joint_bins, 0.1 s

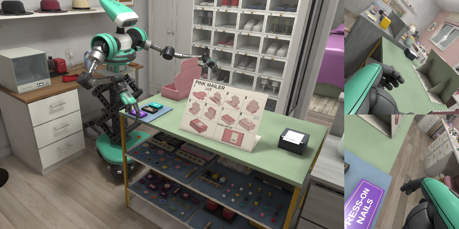R joints 12 51 14 94 45 -72 9, 503 -522 897, -1 0 -100, 96 -27 -1, 96, tips 15 -9 124, 24 102 125, 6 103 125, -10 40 67, -21 39 60. L joints 62 32 -30 43 120 -59 1, 696 225 1031, 0 -98 -21, -100 0 -1, 60, tips 15 -9 125, 21 -84 125, 4 -84 125, -12 -85 122, -27 -87 109. Torso joints 263. Base. Camera 1365 -1676 1594, -41 80 -44, 88 47 3

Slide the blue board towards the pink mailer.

127 126 126 127 126 131 128 255 128 128 128 128 128 128 128 128 128 128 128 128 128 128 128 128 128 128 128 128 128 128 159 128 128 128 128 128 128 128 128 128 128 128 128 128 128 128 128 128 128 128
